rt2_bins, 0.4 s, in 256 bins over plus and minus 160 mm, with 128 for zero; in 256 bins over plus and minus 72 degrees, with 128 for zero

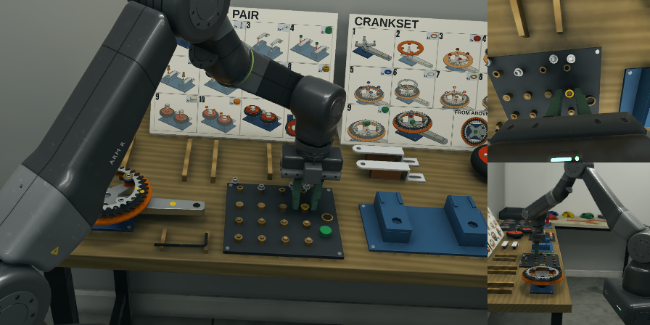R 435 -480 22, 0 0 -100, -11 -99 0, 24. Base. Camera -441 -231 737, 81 -11 -57, -10 -99 5

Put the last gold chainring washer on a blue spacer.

0 128 128 128 128 128 128 224 128 128 128
